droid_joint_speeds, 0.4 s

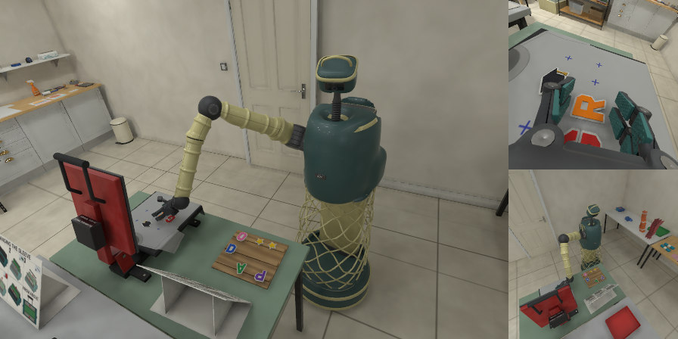R joints 130 26 -7 97 -104 -52 -39, 757 -679 161, 15 -80 -59, -98 -18 0, 70. Torso joints 630. Base. Camera 1267 528 1149, -61 -57 -55, -62 78 -11

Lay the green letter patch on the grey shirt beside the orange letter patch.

[0.17, -0.15, 0.11, 0.22, 0.12, -0.13, 0.02, 0.37, -0.001, 0.000, 0.000, 0.000]
